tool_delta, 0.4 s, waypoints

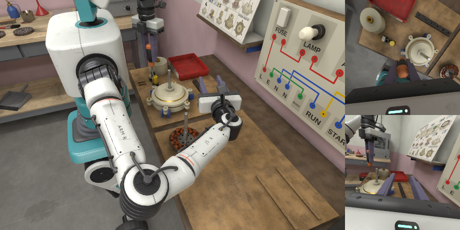R 127 440 674, -7 6 100, 100 -1 7, 55. L -104 438 860, 0 100 0, 81 0 -58, 29. Base. Camera 649, -2 67 74, 100 2 0

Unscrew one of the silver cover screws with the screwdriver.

R500500500 L502500500500499599471 B500500500
